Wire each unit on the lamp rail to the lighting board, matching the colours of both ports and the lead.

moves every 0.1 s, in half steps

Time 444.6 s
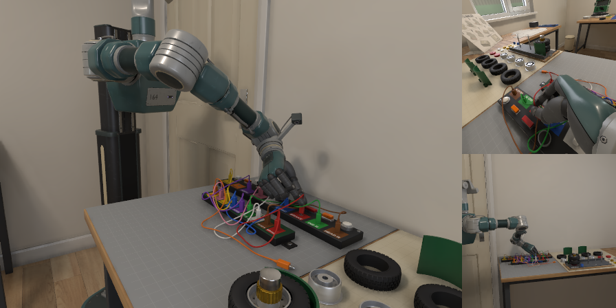C512 R538558407556572459447493415000t517537625i517552626m506544566r490540559l479540553e470484407

hold
hold
R496522501m500501498r499501499l500501499
R494524499
R494530499
R495532503501500504500r500501499
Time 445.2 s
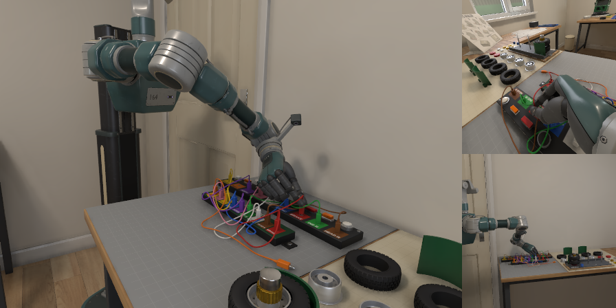C512 R537559407556572459447493415000t518537625i517551626m506545563r490541557l478542551e470485407

R498526504
hold
R501524504
hold
hold
R502508503
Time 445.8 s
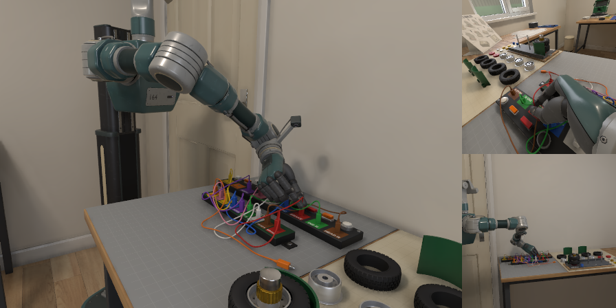C512 R537560407556572458447492416000t519537625i517551626m506545563r490542556l478542551e470485408

R505496504
R505494504
hold
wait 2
Rt500511497i502490497m500500501r500501500
Rt499504498i500498499m500499505r500499504l501498502
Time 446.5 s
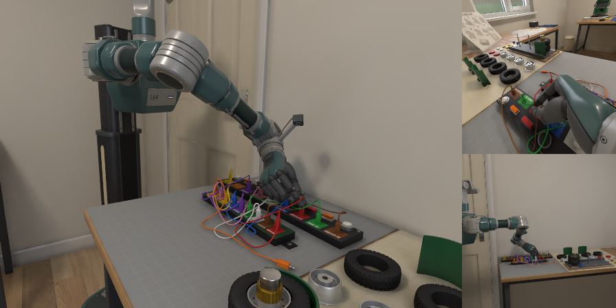C512 R538559407555573459447492415000t516538625i517552626m506545563r490542556l478542551e470484407

Rt499496500i499507500m500501507r500498508l500499504
Rt499493500i499509499m500499509l500499505
Rt499493500i499509499m500499507r500500504l500499504
Ri499506500r500500502l500500502
Rt500499500i500502500r500500502l500500502
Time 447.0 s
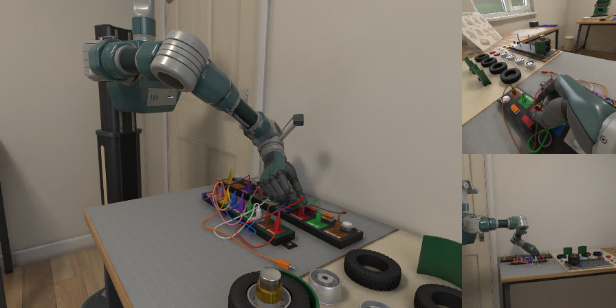C512 R538559407555573459448492415007t515531624i515563625m507544574r490540564l478539557e470484408

hold
R498498501
Rl501500501
R492492503
R482480510502500499500
R475470517l500499501
